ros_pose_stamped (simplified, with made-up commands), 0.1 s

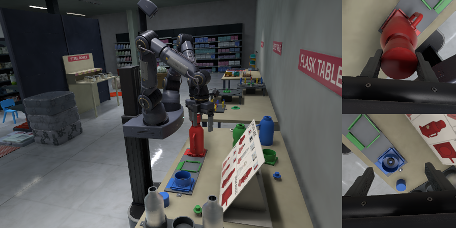R 393 -385 307, 0 0 -100, 82 -58 0, 90. L 300 -92 242, 0 0 -100, -82 -57 0, 55. Base. Camera 572 -1365 690, -30 90 -30, 95 30 -6
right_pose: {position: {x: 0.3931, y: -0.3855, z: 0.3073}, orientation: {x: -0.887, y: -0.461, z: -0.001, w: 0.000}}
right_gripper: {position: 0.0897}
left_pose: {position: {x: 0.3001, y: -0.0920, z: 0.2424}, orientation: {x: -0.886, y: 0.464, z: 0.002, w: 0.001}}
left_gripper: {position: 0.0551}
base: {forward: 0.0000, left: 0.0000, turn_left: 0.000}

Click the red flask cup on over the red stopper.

right_pose: {position: {x: 0.3928, y: -0.3854, z: 0.3074}, orientation: {x: -0.887, y: -0.461, z: -0.001, w: 0.000}}
left_pose: {position: {x: 0.2999, y: -0.0925, z: 0.2310}, orientation: {x: -0.886, y: 0.464, z: 0.001, w: 0.001}}
left_gripper: {position: 0.0452}
base: {forward: 0.0000, left: 0.0002, turn_left: 0.000}
